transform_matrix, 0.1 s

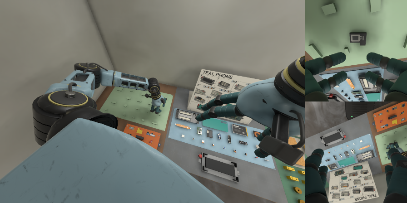R 280 -55 453, 0 0 -100, 0 100 0, 112, tips 19 -66 131, 19 66 131, -19 66 131, -19 -66 131. L 419 208 48, 3 -26 -97, 99 12 0, 30, tips 19 23 109, 19 -23 109, -19 -23 109, -19 23 109. Base. Camera 110 43 683, 43 32 -84, 60 -80 0
right matrix: -1.000 0.000 -0.002 0.280 0.000 1.000 -0.001 -0.055 0.002 -0.001 -1.000 0.453; gripper: 0.112; thumb: 0.019 -0.066 0.131; index: 0.019 0.066 0.131; middle: -0.019 0.066 0.131; ring: -0.019 -0.066 0.131
left matrix: -0.113 0.993 0.026 0.419 0.958 0.116 -0.261 0.208 -0.262 -0.004 -0.965 0.048; gripper: 0.030; thumb: 0.019 0.023 0.109; index: 0.019 -0.023 0.109; middle: -0.019 -0.023 0.109; ring: -0.019 0.023 0.109
base: 0.000 0.000 0.000

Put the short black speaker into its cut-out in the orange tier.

right matrix: -1.000 0.000 -0.001 0.280 0.000 1.000 0.000 -0.055 0.001 0.000 -1.000 0.453
left matrix: -0.129 0.991 0.037 0.422 0.956 0.134 -0.260 0.210 -0.262 0.002 -0.965 0.045; thumb: 0.019 0.022 0.109
